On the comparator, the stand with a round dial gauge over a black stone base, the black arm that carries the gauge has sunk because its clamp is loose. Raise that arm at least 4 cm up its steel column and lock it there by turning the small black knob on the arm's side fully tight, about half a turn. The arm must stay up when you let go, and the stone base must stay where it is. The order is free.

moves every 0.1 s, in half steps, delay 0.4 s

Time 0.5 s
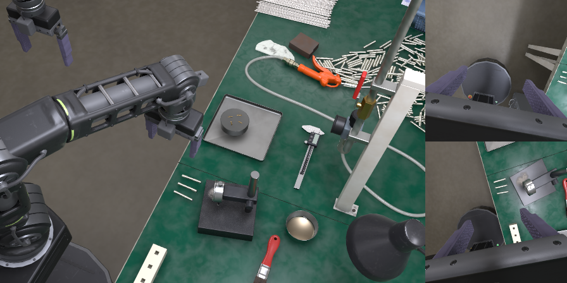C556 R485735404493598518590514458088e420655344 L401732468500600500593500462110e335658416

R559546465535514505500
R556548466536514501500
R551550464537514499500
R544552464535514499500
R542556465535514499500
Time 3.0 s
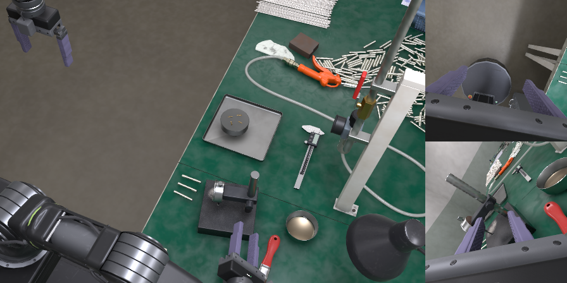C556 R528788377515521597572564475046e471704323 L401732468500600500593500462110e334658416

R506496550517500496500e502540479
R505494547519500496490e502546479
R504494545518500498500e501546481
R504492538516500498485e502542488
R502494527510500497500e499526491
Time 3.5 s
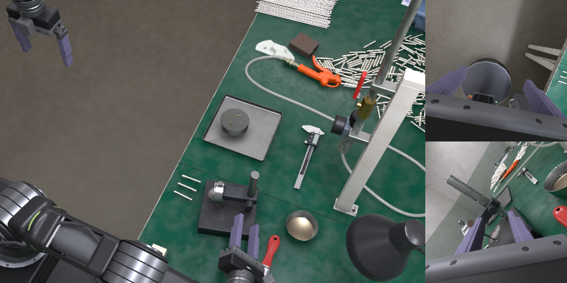C556 R529787384515513598573565480046e471707320 L401732468500600500593500462110e334658416

R501496515e498514493
R500498506
R497498501
hold
R498498499500500500469
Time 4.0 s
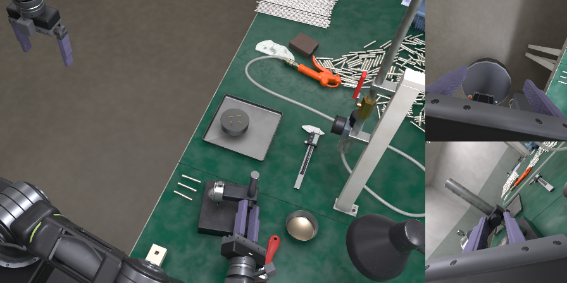C556 R531787394514500599575566489031e471718316 L401732468500600500593500462110e334658416

hold
hold
hold
hold
hold
hold
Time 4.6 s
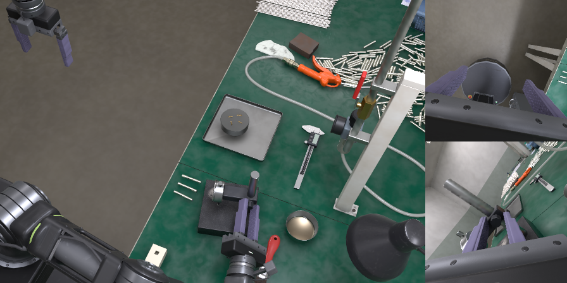C556 R531787395514500599575566489031e471719316 L401732468500600500593500462110e334658416

hold
R497482501e493494491
R497464501e485482483
R498444499
R498438499
R498446499
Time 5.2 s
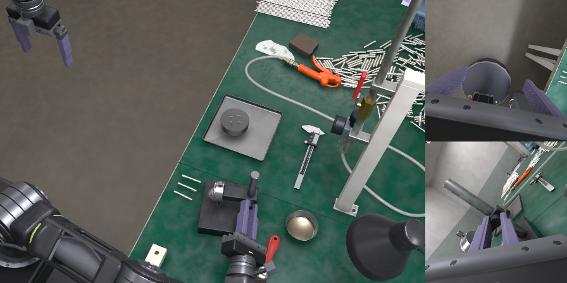C556 R531787395514500599574566489019e471719316 L401732468500600500593500462110e334658416

R497456501
R497474501
hold
hold
hold
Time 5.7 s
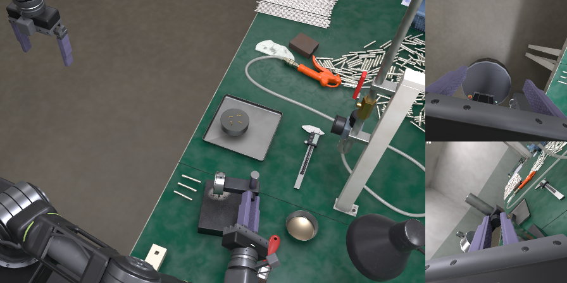C556 R531774395515501599574566488019e468710314 L401732468500600500593500462110e334658416

R498498499507500542500
R498496499514500585500
R498496499516500601500
R498498499517500605500e501506498
R498498499516502607500
R498496499516502607500e502500501
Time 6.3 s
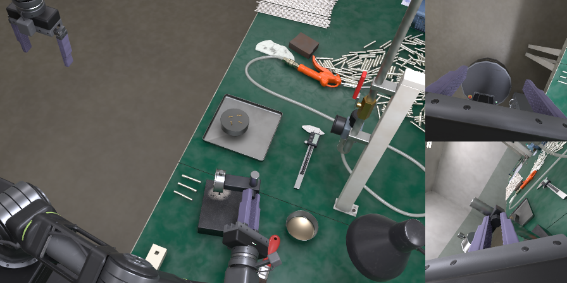C556 R531773395515501599565575490019e467707315 L401732468500600500593500462110e334658416

R498498499516500607500e498506493
R498498499516500607500
R498498499516500607500e502504501
R498498499516500607500e499504497
R498498499514500606500
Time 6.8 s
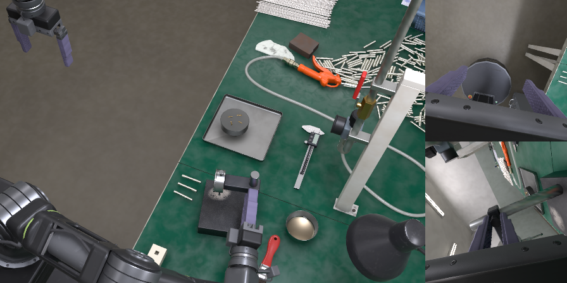C556 R531772395515500599481598503019e468707316 L401732468500600500593500462110e334658416

R497498501514500606500e501502498
R496498500515500605500
R496498500513500598500e503500503
R496498500512500584500e498504495
R496498500510500573500
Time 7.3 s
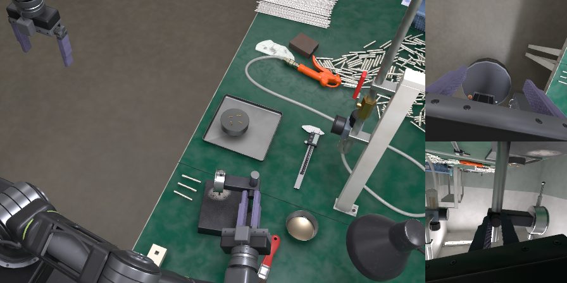C556 R531772395515500599404523514019e468707316 L401732468500600500593500462110e334658416

R496498500508500557500
R496498500505500543500
R496498500504498527500
hold
hold
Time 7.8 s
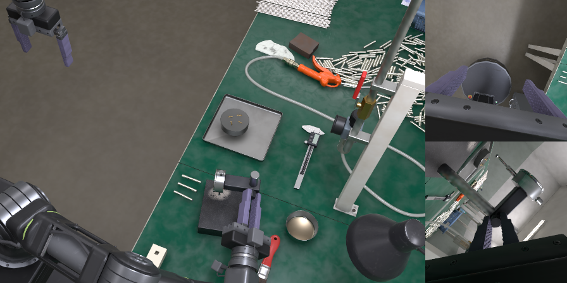C556 R531772395515500599421440512019e468707316 L401732468500600500593500462110e334658416

R496502500500500500514
hold
hold
hold
R499496497500500500540
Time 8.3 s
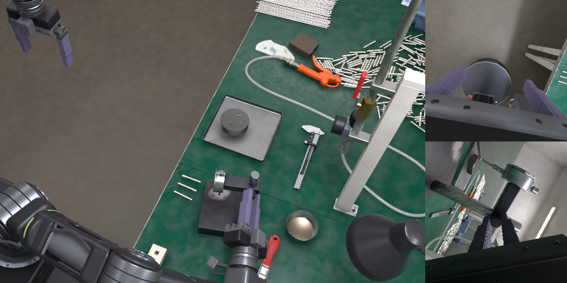C556 R531772395515500599435425510019e468707317 L401732468500600500593500462110e334658416

R495496485500500500540
R493498467500500500540e491506484
R489498440500500500540e478512463
R486498415500500500540e472512457
R484498404500500500540e467516453
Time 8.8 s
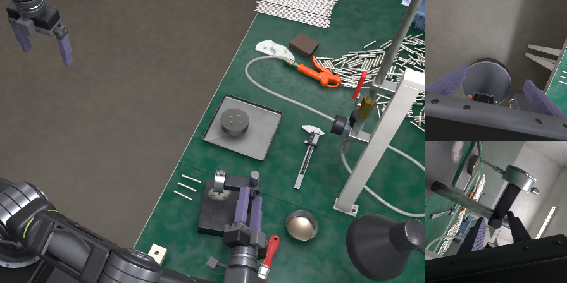C556 R531773394515500599435425510047e468707317 L401732468500600500593500462110e334658416

R485498412e462524449
R489498446e476520467
hold
hold
R499498502
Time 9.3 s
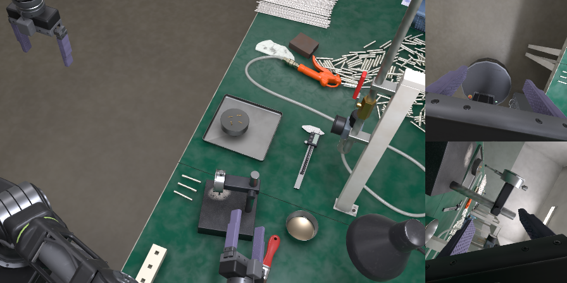C556 R528773374515501599435424510091e462709307 L401732468500600500593500462110e335658416

hold
hold
hold
R498498499
hold
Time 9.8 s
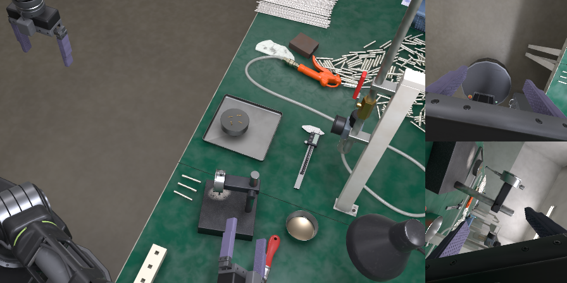C556 R527773370515500599435425510109e459711303 L401732468500600500593500462110e335658416

hold
hold
hold
hold
hold
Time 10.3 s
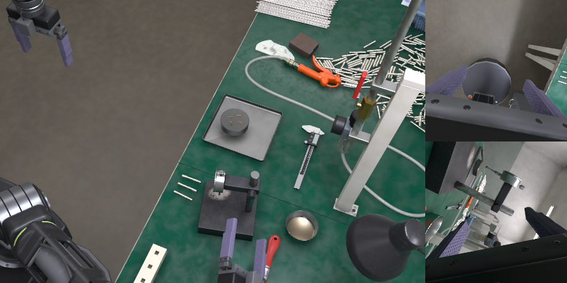C556 R527773370515500599435425510109e459711303 L401732468500600500593500462110e335658416

done
